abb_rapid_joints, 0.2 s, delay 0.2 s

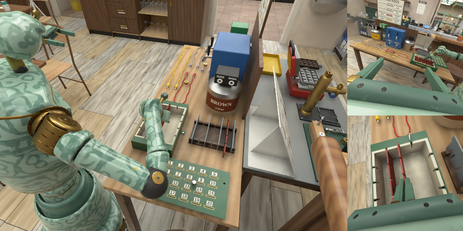R joints 54 57 -49 125 -152 83 4, 517 -205 70, 50 29 -81, 50 -86 0, 3. L joints 12 45 58 129 -98 104 -51, 377 362 331, 66 -72 -21, -74 -67 -1, 110. Torso joints 242. Base. Camera 73 -750 769, 50 52 -69, 73 -69 0
T_ROB_R: MoveAbsJ [53.7,56.5,-49.2,125.5,-152.1,83.5,4.2], vmax, fine, tool0;
T_ROB_R: g_MoveTo 2.8;
T_ROB_L: MoveAbsJ [12.3,45.3,57.9,129.1,-98.4,104.1,-51.3], vmax, fine, tool0;
T_ROB_L: g_MoveTo 110.0;
Set_torso [242.1];
Set_base [0.0,0.0,0.0];

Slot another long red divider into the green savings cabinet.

T_ROB_R: MoveAbsJ [51.3,56.2,-49.7,124.4,-153.4,80.8,4.8], vmax, fine, tool0;
T_ROB_R: g_MoveTo 0.0;
